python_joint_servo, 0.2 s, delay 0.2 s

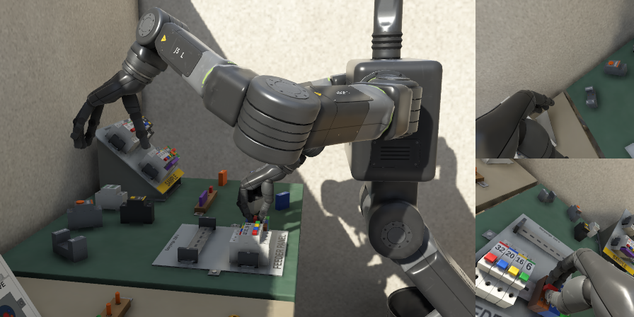R joints 81 -3 -103 122 44 -110 126, 284 77 70, 3 -1 -100, 100 -5 3, 4, tips 15 37 124, 23 55 126, 6 56 125, -10 43 56, -22 42 51. L joints 94 59 -69 103 70 -84 42, 524 295 284, 0 0 -100, -100 0 0, 96, tips 15 12 123, 21 -106 124, 4 -106 125, -13 -107 122, -28 -104 102. Torso joints 296. Base. Camera 160 1099 458, 16 -96 -23, -99 -16 1
right.servo_j([1.422, -0.060, -1.793, 2.135, 0.771, -1.926, 2.195])
right.gripper.move(0.004)
right.move_thumb(0.015, 0.037, 0.124)
right.move_index(0.023, 0.055, 0.126)
right.move_middle(0.006, 0.056, 0.125)
right.move_ring(-0.010, 0.043, 0.056)
right.move_little(-0.022, 0.042, 0.051)
left.servo_j([1.633, 1.024, -1.203, 1.792, 1.229, -1.471, 0.726])
left.gripper.move(0.096)
left.move_thumb(0.015, 0.012, 0.123)
left.move_index(0.021, -0.106, 0.124)
left.move_middle(0.004, -0.106, 0.125)
left.move_ring(-0.013, -0.107, 0.122)
left.move_little(-0.028, -0.104, 0.102)
torso.move(0.296)
base.move(0.000, 0.000, 0.000)

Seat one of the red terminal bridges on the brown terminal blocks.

right.servo_j([1.406, -0.056, -1.794, 2.135, 0.755, -1.933, 2.188])
right.move_thumb(0.015, 0.036, 0.124)
right.move_index(0.024, 0.056, 0.126)
right.move_middle(0.006, 0.058, 0.125)
right.move_ring(-0.010, 0.042, 0.056)
left.servo_j([1.633, 1.024, -1.203, 1.791, 1.230, -1.471, 0.725])
